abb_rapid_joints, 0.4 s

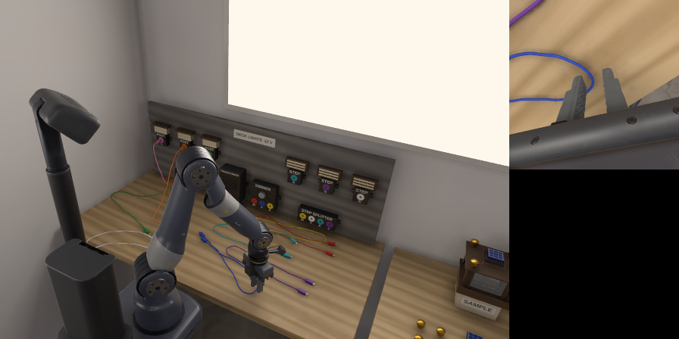R joints 42 27 113 0 40 -16, 309 -223 38, 1 -1 -100, -43 -90 1, 24. Torso joints 425. Base. Camera -566 -613 1037, 79 38 -49, 45 -89 4
MoveAbsJ [41.9,26.9,113.0,-0.2,39.5,-16.5], vmax, fine, tool0;
g_MoveTo 23.5;
Set_torso [424.6];
Set_base [0.0,0.0,0.0];

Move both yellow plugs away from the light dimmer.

MoveAbsJ [41.8,21.1,111.0,-0.2,47.3,-16.4], vmax, fine, tool0;
Set_base [0.1,0.1,0.0];
